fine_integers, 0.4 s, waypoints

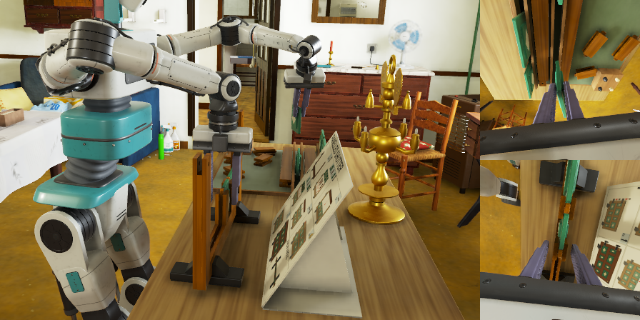R 445 -242 121, 1 0 -100, 100 8 0, 47. L 538 440 197, -12 41 -90, -95 -33 -2, 17. Base. Camera 725 -1309 546, -21 93 -29, 97 23 3
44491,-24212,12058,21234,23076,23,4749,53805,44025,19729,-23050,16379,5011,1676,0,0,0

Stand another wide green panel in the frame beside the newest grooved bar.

44182,-23910,17914,21720,22605,653,4749,53742,33892,25970,-26772,12735,4078,0,-11,0,0
